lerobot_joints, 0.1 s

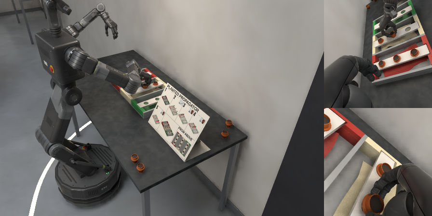R joints 52 32 -74 93 23 -72 72, 525 -133 75, 0 -1 -100, 99 -13 0, 28, tips 15 23 124, 24 65 125, 6 67 125, -10 42 58, -21 41 53. L joints 66 41 -31 70 89 -103 -55, 523 297 333, -1 0 -100, -20 98 0, 72, tips 15 -3 124, 24 -90 126, 6 -90 125, -10 -40 66, -21 -39 60. Torso joints 392. Base. Camera -545 -1579 1157, 53 61 -59, 76 -65 1
{"right_j1.pos": 52.5, "right_j2.pos": 31.8, "right_j3.pos": -74.2, "right_j4.pos": 92.8, "right_j5.pos": 23.4, "right_j6.pos": -72.3, "right_j7.pos": 71.7, "right_grip.pos": 29, "right_thumb_x.pos": 15.2, "right_thumb_y.pos": 22.8, "right_thumb_z.pos": 124.2, "right_index_x.pos": 23.6, "right_index_y.pos": 65.1, "right_index_z.pos": 125.4, "right_middle_x.pos": 6.2, "right_middle_y.pos": 67.0, "right_middle_z.pos": 124.7, "right_ring_x.pos": -10.4, "right_ring_y.pos": 41.7, "right_ring_z.pos": 58.4, "right_little_x.pos": -21.3, "right_little_y.pos": 41.0, "right_little_z.pos": 53.1, "left_j1.pos": 66.2, "left_j2.pos": 41.0, "left_j3.pos": -31.2, "left_j4.pos": 70.2, "left_j5.pos": 89.4, "left_j6.pos": -102.5, "left_j7.pos": -55.2, "left_grip.pos": 75, "left_thumb_x.pos": 15.1, "left_thumb_y.pos": -3.2, "left_thumb_z.pos": 124.1, "left_index_x.pos": 24.0, "left_index_y.pos": -90.2, "left_index_z.pos": 125.7, "left_middle_x.pos": 6.1, "left_middle_y.pos": -89.8, "left_middle_z.pos": 124.9, "left_ring_x.pos": -9.8, "left_ring_y.pos": -39.9, "left_ring_z.pos": 65.9, "left_little_x.pos": -21.1, "left_little_y.pos": -39.4, "left_little_z.pos": 59.9, "t1.pos": 392.5, "forward.pos": 0.0, "left.pos": 0.0, "turn_left.pos": 0.0}

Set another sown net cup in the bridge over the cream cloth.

{"right_j1.pos": 51.9, "right_j2.pos": 31.5, "right_j3.pos": -74.4, "right_j4.pos": 92.0, "right_j5.pos": 22.8, "right_j6.pos": -71.5, "right_j7.pos": 72.0, "right_grip.pos": 14, "right_thumb_x.pos": 15.4, "right_thumb_y.pos": 28.9, "right_thumb_z.pos": 123.2, "right_index_x.pos": 23.1, "right_index_y.pos": 61.7, "right_index_z.pos": 124.6, "right_middle_x.pos": 6.2, "right_middle_y.pos": 63.9, "right_middle_z.pos": 123.9, "right_ring_x.pos": -10.5, "right_ring_y.pos": 41.6, "right_ring_z.pos": 58.4, "right_little_x.pos": -20.7, "right_little_y.pos": 41.1, "right_little_z.pos": 53.2, "left_j1.pos": 66.2, "left_j2.pos": 41.1, "left_j3.pos": -31.2, "left_j4.pos": 70.2, "left_j5.pos": 89.4, "left_j6.pos": -102.5, "left_j7.pos": -55.2, "left_grip.pos": 75, "left_thumb_x.pos": 15.1, "left_thumb_y.pos": -2.9, "left_thumb_z.pos": 124.1, "left_index_x.pos": 23.9, "left_index_y.pos": -90.8, "left_index_z.pos": 125.6, "left_middle_x.pos": 6.1, "left_middle_y.pos": -90.4, "left_middle_z.pos": 124.9, "left_ring_x.pos": -9.8, "left_ring_y.pos": -39.9, "left_ring_z.pos": 65.8, "left_little_x.pos": -20.8, "left_little_y.pos": -39.5, "left_little_z.pos": 60.0, "t1.pos": 392.4, "forward.pos": -0.1, "left.pos": 0.0, "turn_left.pos": 0.0}
